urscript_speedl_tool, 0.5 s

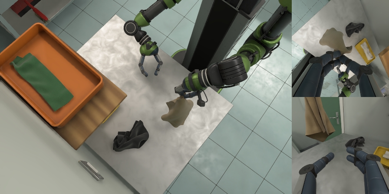R 19 1155 465, 8 26 -96, -100 0 -9, 30, tips 0 -24 146, 12 23 147, -12 23 147. L 139 930 291, -24 97 -2, -97 -24 -8, 0, tips 0 6 145, 12 -7 147, -12 -4 146. Base. Camera 2141, 0 96 28, 100 0 0

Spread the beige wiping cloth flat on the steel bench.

speedl(in_tool([0.000, 0.000, 0.000, 0.00, 0.00, 0.00]), a=5) # right
rq_move(194) # right
set_thumb([0.000, 0.000, 0.000]) # right
set_index([0.000, 0.000, 0.000]) # right
set_middle([0.000, 0.000, 0.000]) # right
speedl(in_tool([0.000, 0.000, 0.000, 0.00, 0.00, 0.00]), a=5) # left
rq_move(255) # left
set_thumb([0.000, 0.000, 0.000]) # left
set_index([0.000, 0.000, 0.000]) # left
set_middle([0.000, 0.000, 0.000]) # left
set_base([0.000, 0.000, 0.000])
